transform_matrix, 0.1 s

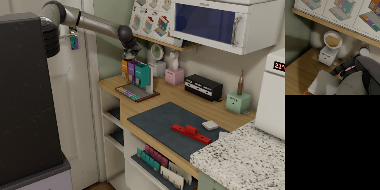R 360 -629 927, 53 6 -84, 10 -99 0, 27, tips 13 12 104, 13 64 105, 5 38 53, -8 36 47. Base. Camera -837 43 1365, 77 -48 -43, -53 -85 -1
matrix: 0.839 0.105 0.534 0.360 0.088 -0.994 0.057 -0.629 0.536 0.000 -0.844 0.927; gripper: 0.027; thumb: 0.013 0.012 0.104; index: 0.013 0.064 0.105; middle: 0.005 0.038 0.053; ring: -0.008 0.036 0.047
base: 0.000 0.000 0.000

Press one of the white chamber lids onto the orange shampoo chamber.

matrix: 0.837 0.113 0.535 0.369 0.096 -0.994 0.059 -0.628 0.538 0.002 -0.843 0.921; gripper: 0.011; thumb: 0.015 0.035 0.099; index: 0.016 0.041 0.099
